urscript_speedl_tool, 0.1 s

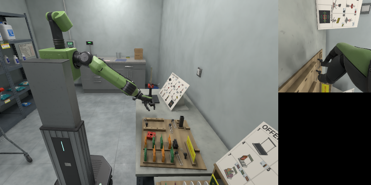R 116 636 1046, 32 59 -74, 93 -7 36, 20, tips 15 23 124, 15 71 125, 7 44 74, -10 40 66. Base. Camera 1579, 0 42 91, 100 -1 0

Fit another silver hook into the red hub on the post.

speedl(in_tool([-0.026, -0.166, 0.133, 0.42, -0.33, 0.01]), a=5)
rq_move(202)
set_thumb([0.000, 0.000, 0.000])
set_index([0.000, 0.000, 0.000])
set_middle([0.000, 0.000, 0.000])
set_ring([0.000, 0.000, 0.000])
set_base([0.000, 0.000, 0.00])
